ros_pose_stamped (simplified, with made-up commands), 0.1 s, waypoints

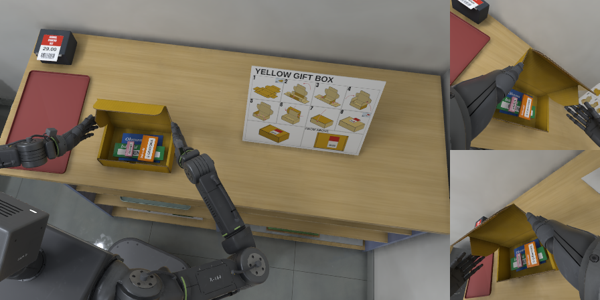R 478 -11 200, -20 93 -32, 88 2 -48, 26, tips 47 87 63, 22 122 80, 3 130 85, -15 119 85, -33 102 74. L 423 161 200, 37 -87 -32, -73 -49 48, 26, tips 46 -87 62, 22 -122 79, 3 -130 84, -15 -120 83, -33 -103 72. Base. Camera 147 -372 1303, 33 14 -93, 40 -92 0
right_pose: {position: {x: 0.4783, y: -0.0114, z: 0.1996}, orientation: {x: -0.659, y: -0.477, z: -0.234, w: 0.532}}
right_gripper: {position: 0.0259}
right_thumb: {thumb_x: 0.0467, thumb_y: 0.0871, thumb_z: 0.0627}
right_index: {index_x: 0.0225, index_y: 0.1215, index_z: 0.0800}
right_middle: {middle_x: 0.0034, middle_y: 0.1297, middle_z: 0.0847}
right_ring: {ring_x: -0.0146, ring_y: 0.1194, ring_z: 0.0850}
right_little: {little_x: -0.0331, little_y: 0.1016, little_z: 0.0738}
left_pose: {position: {x: 0.4231, y: 0.1607, z: 0.1998}, orientation: {x: 0.773, y: -0.253, z: 0.385, w: 0.436}}
left_gripper: {position: 0.0261}
left_thumb: {thumb_x: 0.0462, thumb_y: -0.0873, thumb_z: 0.0622}
left_index: {index_x: 0.0219, index_y: -0.1223, index_z: 0.0791}
left_middle: {middle_x: 0.0034, middle_y: -0.1297, middle_z: 0.0845}
left_ring: {ring_x: -0.0146, ring_y: -0.1202, ring_z: 0.0825}
left_little: {little_x: -0.0334, little_y: -0.1027, little_z: 0.0717}
base: {forward: 0.0000, left: 0.0000, turn_left: 0.000}

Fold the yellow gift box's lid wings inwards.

right_pose: {position: {x: 0.4672, y: 0.0016, z: 0.1998}, orientation: {x: -0.643, y: -0.495, z: -0.219, w: 0.542}}
right_gripper: {position: 0.0223}
right_thumb: {thumb_x: 0.0470, thumb_y: 0.0876, thumb_z: 0.0630}
right_index: {index_x: 0.0225, index_y: 0.1175, index_z: 0.0840}
right_middle: {middle_x: 0.0044, middle_y: 0.1257, middle_z: 0.0887}
right_ring: {ring_x: -0.0145, ring_y: 0.1216, ring_z: 0.0812}
right_little: {little_x: -0.0331, little_y: 0.1006, little_z: 0.0748}
left_pose: {position: {x: 0.4221, y: 0.1429, z: 0.1998}, orientation: {x: 0.765, y: -0.272, z: 0.375, w: 0.448}}
left_gripper: {position: 0.0242}
left_thumb: {thumb_x: 0.0460, thumb_y: -0.0874, thumb_z: 0.0622}
left_index: {index_x: 0.0222, index_y: -0.1196, index_z: 0.0830}
left_middle: {middle_x: 0.0042, middle_y: -0.1284, middle_z: 0.0865}
left_ring: {ring_x: -0.0146, ring_y: -0.1202, ring_z: 0.0835}
left_little: {little_x: -0.0334, little_y: -0.1027, little_z: 0.0716}
base: {forward: 0.0001, left: 0.0004, turn_left: 0.000}
